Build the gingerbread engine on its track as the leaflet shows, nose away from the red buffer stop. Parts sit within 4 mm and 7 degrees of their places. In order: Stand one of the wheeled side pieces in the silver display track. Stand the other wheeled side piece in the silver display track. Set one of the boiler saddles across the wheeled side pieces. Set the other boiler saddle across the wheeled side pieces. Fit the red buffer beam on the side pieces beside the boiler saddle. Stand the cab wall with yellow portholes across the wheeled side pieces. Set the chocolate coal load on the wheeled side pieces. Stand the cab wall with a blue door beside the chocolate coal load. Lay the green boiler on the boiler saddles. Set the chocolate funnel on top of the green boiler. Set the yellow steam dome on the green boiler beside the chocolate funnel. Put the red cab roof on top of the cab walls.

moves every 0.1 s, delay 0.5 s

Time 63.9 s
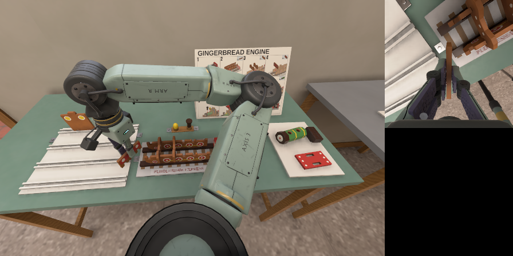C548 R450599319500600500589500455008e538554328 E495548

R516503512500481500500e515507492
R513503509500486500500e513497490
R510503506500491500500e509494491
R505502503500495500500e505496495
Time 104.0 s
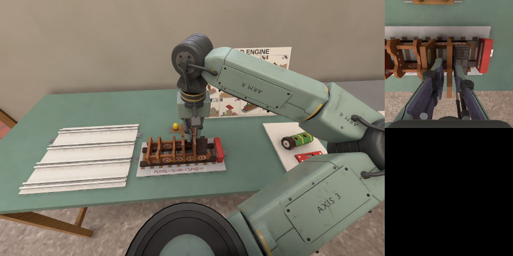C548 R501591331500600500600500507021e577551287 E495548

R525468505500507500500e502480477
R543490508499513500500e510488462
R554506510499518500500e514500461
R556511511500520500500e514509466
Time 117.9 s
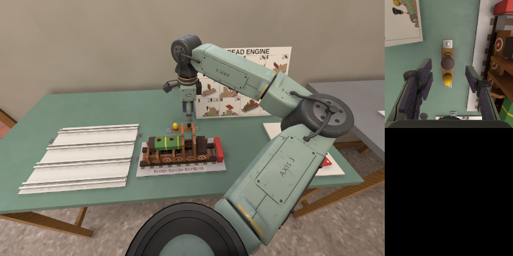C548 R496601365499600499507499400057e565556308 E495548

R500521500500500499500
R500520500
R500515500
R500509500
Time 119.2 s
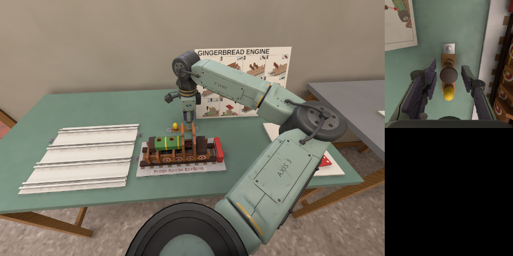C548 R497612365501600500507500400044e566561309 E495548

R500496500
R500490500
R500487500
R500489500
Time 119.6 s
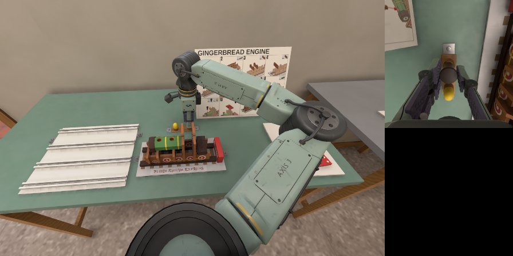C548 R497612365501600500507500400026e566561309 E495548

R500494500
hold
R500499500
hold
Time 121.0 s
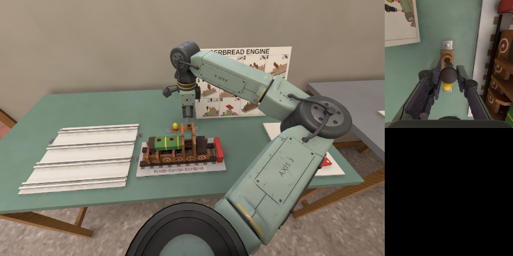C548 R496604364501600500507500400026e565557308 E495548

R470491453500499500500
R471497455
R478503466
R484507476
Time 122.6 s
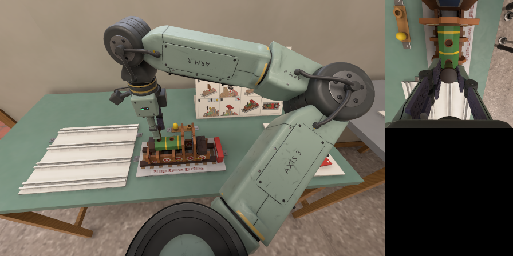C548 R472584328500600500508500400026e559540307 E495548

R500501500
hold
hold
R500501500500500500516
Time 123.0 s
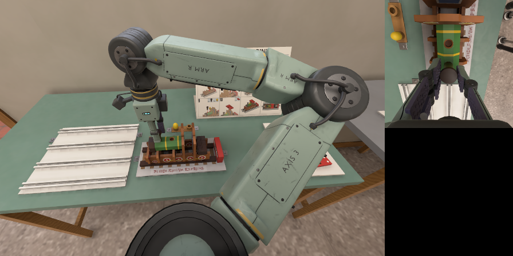C548 R472588328500600499508499400026e559541308 E495548

hold
hold
hold
hold
hold
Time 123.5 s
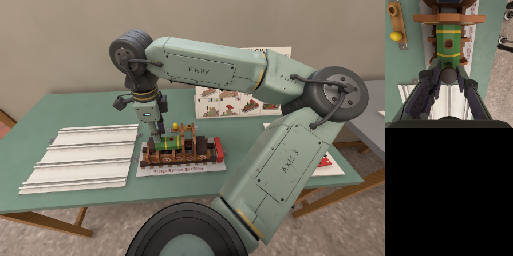C548 R472589328500600499508499400026e559542308 E495548

R500495500
R500486500
R500474502
R501462505
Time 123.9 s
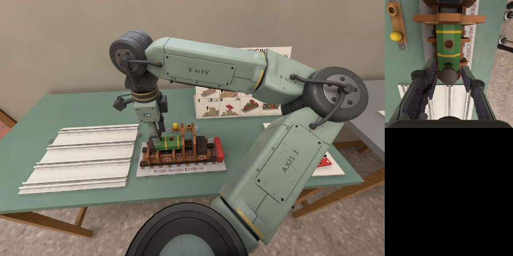C548 R472589328500600499508499400042e559542308 E495548

R504468516
R508491532500500500500
R511515543
R512529543
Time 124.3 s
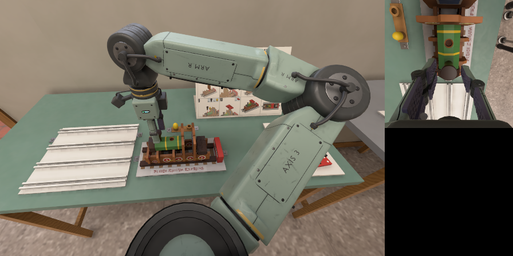C548 R472587328500600499508499400042e559541308 E495548

R511536539
R509541536
R508543534
R508541532
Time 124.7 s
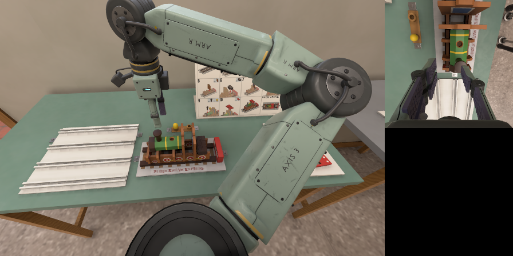C548 R474577338500600499508499400042e557538308 E495548

R507535527502500500500
R505526519
R503517511
R502510506
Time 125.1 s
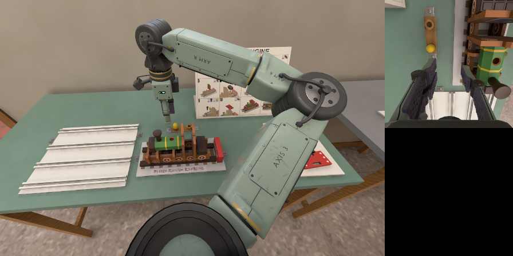C548 R479592353500600499508499400042e557546312 E495548

R501506503
hold
hold
hold
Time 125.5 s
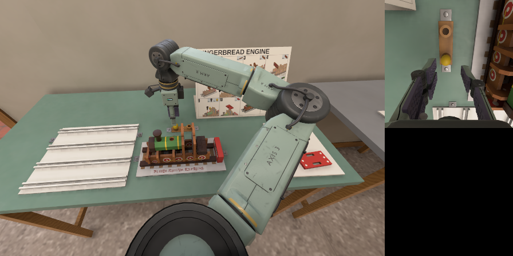C548 R481604363500600500508500400042e557554315 E495548

R500507500500500501497
R500514500
R500519500
R500518500
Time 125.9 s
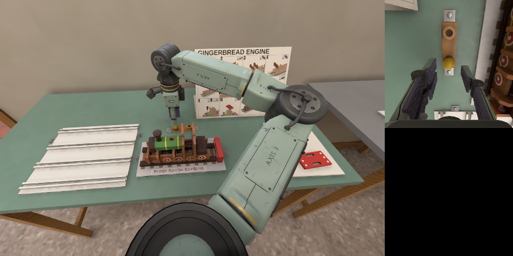C548 R482606364500600500508500400042e557555316 E495548

R500514500
R500508500
R500504500
hold
hold
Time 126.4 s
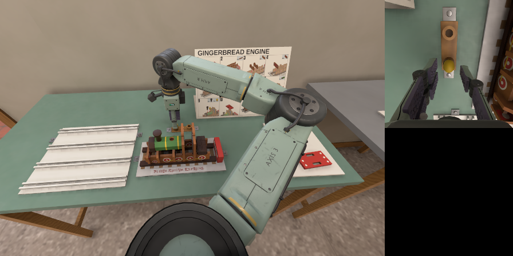C548 R482611364499600500508500400039e558558316 E495548

hold
R500500500500500500481
hold
hold
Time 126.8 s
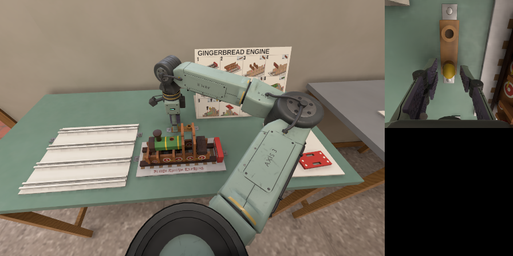C548 R482615364499600500508500400039e558560316 E495548

hold
hold
hold
R500496500
R500490500
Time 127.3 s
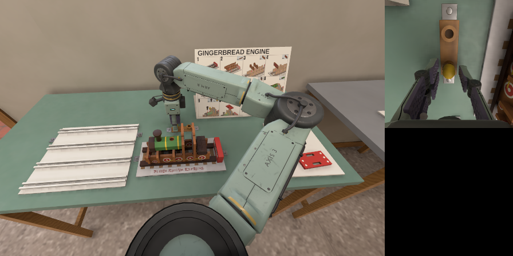C548 R482615364499600500508500400031e558560316 E495548

R500487500
R500489500
R500493500
hold
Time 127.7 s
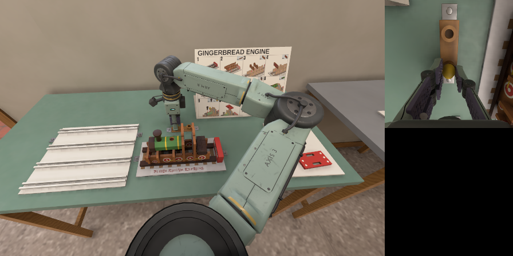C548 R482615364499600500508500400021e558560316 E495548

hold
hold
R500493495
R500485489
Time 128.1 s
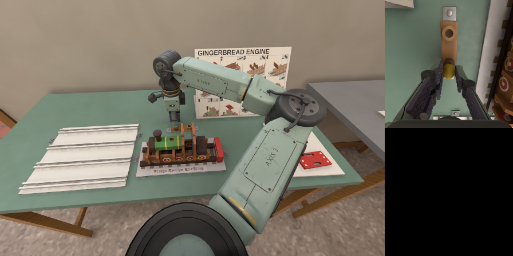C548 R482611364499600500508501400021e558558316 E495548

R501474480
R501466473
R501462468
R501461464499500499500
R502464461
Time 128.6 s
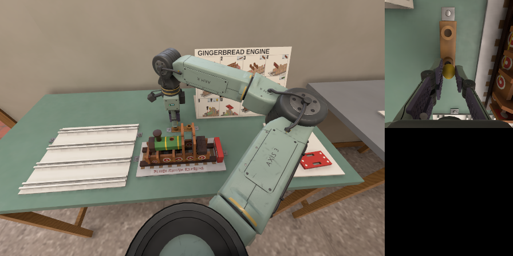C548 R482609363499600500508500400021e558557315 E495548

R502467460
R502476459
R501488460
R501502472498501500500
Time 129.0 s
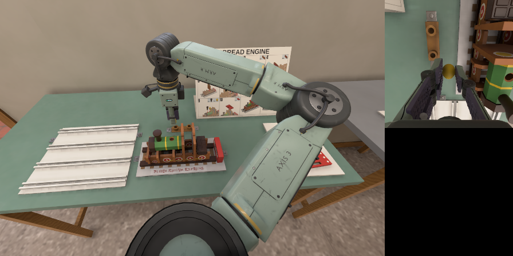C548 R482595351499600501508501400021e561550311 E495548

R501511486
R501512495
R500508498
R499503500
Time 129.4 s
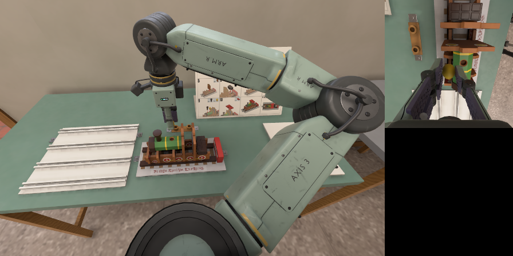C548 R483583335500600501508501400021e564543304 E495548

hold
hold
hold
R500504499501500500500
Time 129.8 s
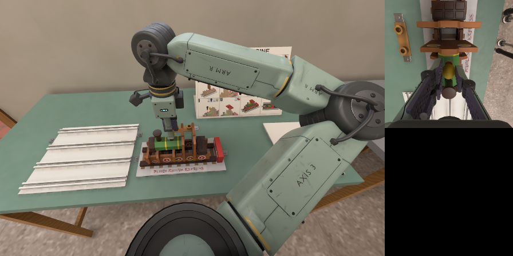C548 R483586329500600499507499400021e566544301 E495548

R501508499
R501510500
R500509500
R500507500
R500505500
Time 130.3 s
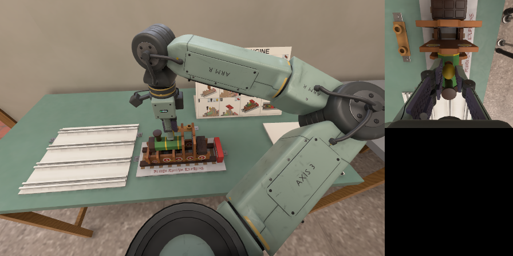C548 R483587329500600499507499400021e566544301 E495548

hold
hold
hold
R500499500500500500540
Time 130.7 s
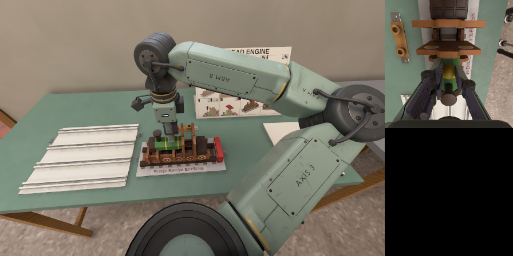C548 R483591329500600500507500400021e567546301 E495548

R500499500500500500540
R500499500500500500540
R500497500500500500540
R500490500500500500540
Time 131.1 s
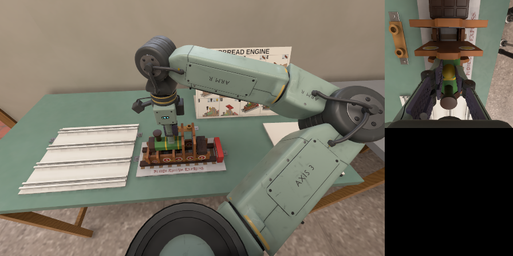C548 R483592329500600500507500400021e567546301 E495548

R501480500500500500536
R507469500
R517464499
R533477499500499500500e517500475
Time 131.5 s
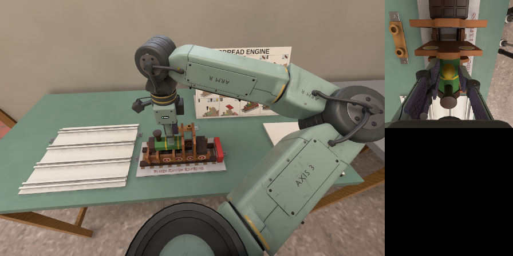C548 R483591329500600500507500400036e567546301 E495548

R548493498e526502458
R555504498e529507451
R556507497500499500500e524504447
R554510497e520501444
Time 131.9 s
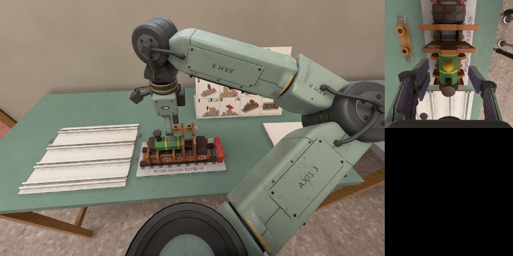C548 R485582329500600500507500400071e567543300 E495548

R554513497500499499500e515502447
R553515498500499499500e511503452
R554516498499498499500e509505455
R554516498e508509459
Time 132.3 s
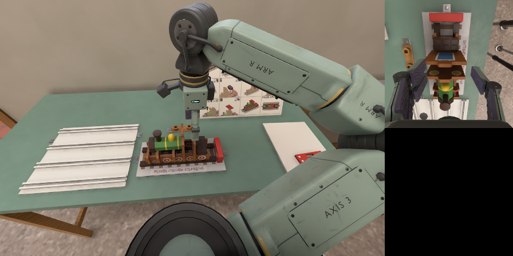C548 R504579328499600501508501400076e576544285 E495548

R552517498500499500500e503505462
R552517498500499500500e502506466
R554516498500499499500e503511471
R552516498500499499500e501508475
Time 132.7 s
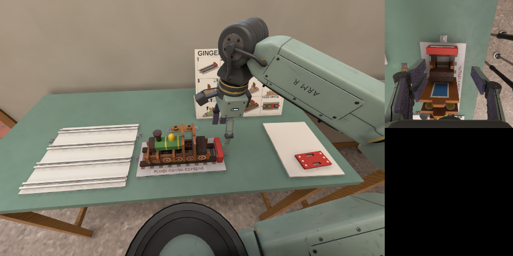C548 R526585327500600500510500401076e583546263 E495548

R553517498500499499500e498501476
R553516498500498499500e499504481
R553515498e501510487
R553517498
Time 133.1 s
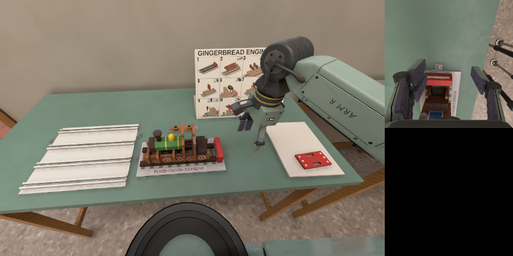C548 R545591326499600500512500401076e585549247 E495548

R552517499501499499500
R552517499
R553516499500499499500
R551516499500499499500
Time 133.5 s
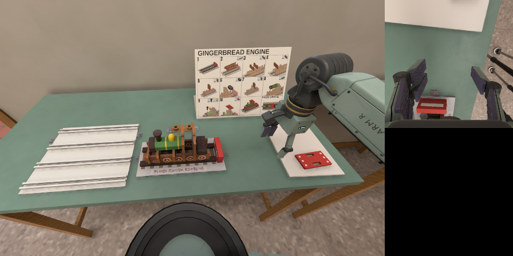C548 R570598325499600500514500401076e585552238 E495548

R547515499
R536513500
R525510501500499499500
R514507501
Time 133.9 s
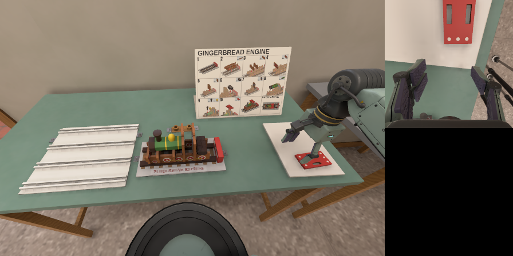C548 R592605324499600500515500401076e586558235 E495548

R508504501
hold
hold
hold
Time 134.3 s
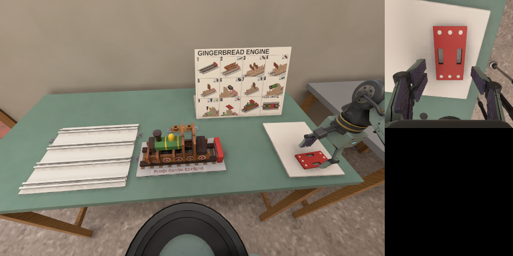C548 R609611323499600500516500401076e587562236 E495548

hold
R500505500
R500509500500501500500
R500512500
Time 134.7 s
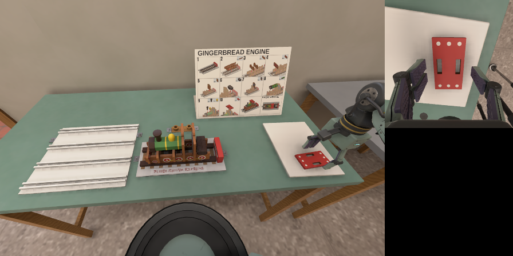C548 R613612323500600500517500401076e587563237 E495548

R500510500
R500508500
R500504500
R500502500
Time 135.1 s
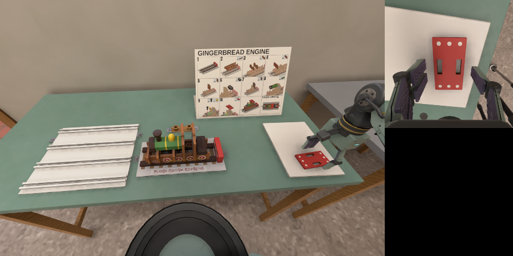C548 R612614323500600500517500401076e587563237 E495548

hold
hold
hold
R500500500500500500480
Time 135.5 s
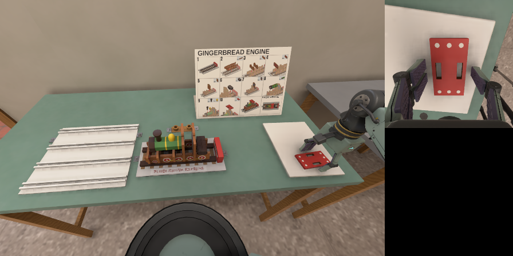C548 R612617323500600500516500401076e587565237 E495548

hold
hold
hold
hold
hold
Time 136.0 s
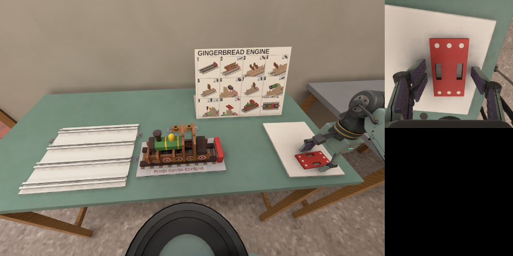C548 R612618323500600500516500401076e587565237 E495548

R500496500
R500490500
R500487500
R500489500
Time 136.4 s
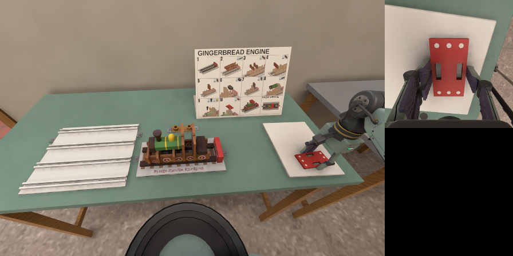C548 R612618323500600500516500401057e587565237 E495548

R500494500
hold
hold
hold
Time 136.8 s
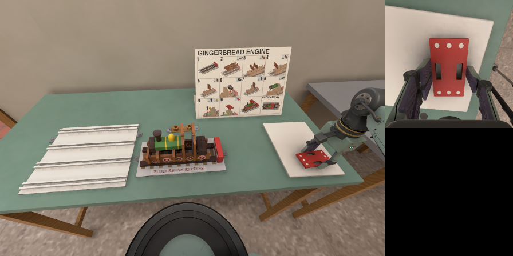C548 R612615323500600500516500401057e587565237 E495548

R491495500500498500500
R481490501500495501500
R466485502500490500500
R455483503500486500500
R448482503500483500500
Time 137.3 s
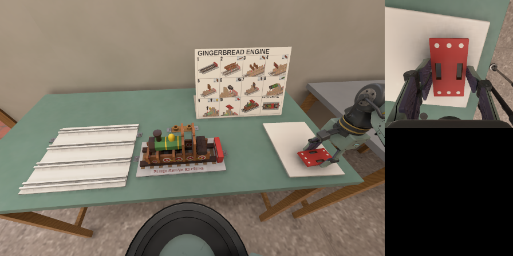C548 R612613323500600500516500401057e587563237 E495548

R446481503500482501500
R447482503500481501500e497483502
R449483503500480501500e495475504
R450484503500480501500e496480507
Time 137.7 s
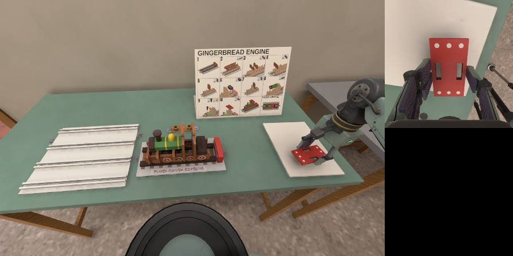C548 R603609324500600500526500403057e587561236 E495548

R451485503500480501500e498488511
R452485503499480501500
R454485502499480501500
R453484503500480501500
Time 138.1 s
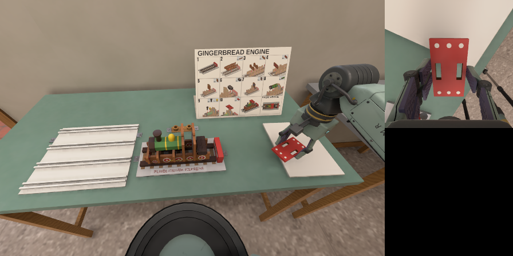C548 R581601325500600501550500413057e586557236 E495548

R454484503500480501500
R454485503500480501500
R453485503500480501500e496489526
R453485503500481501500
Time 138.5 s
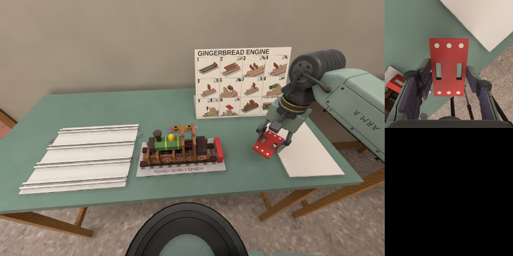C548 R561595326500600500572500431057e585550239 E495548

R450484503500480500500
R450484503499480500500
R448485503499481501500
R446488503500482501500e487493546
